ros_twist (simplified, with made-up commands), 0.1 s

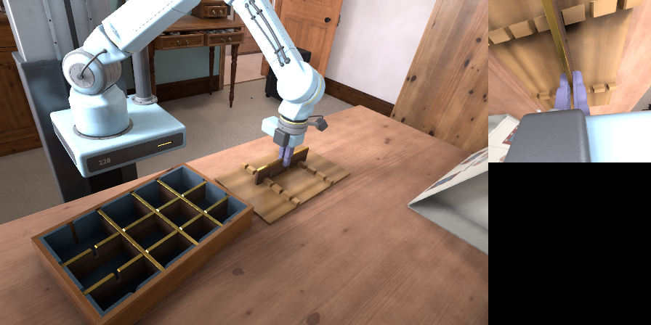R 542 278 47, -1 -1 -100, -100 -4 1, 5. Camera 938 -234 460, -60 57 -56, 64 77 9

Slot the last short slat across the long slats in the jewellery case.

twist: {linear: {x: -0.002, y: -0.001, z: 0.067}, angular: {x: 0.00, y: 0.00, z: 0.00}}
gripper: {position: 0.000}
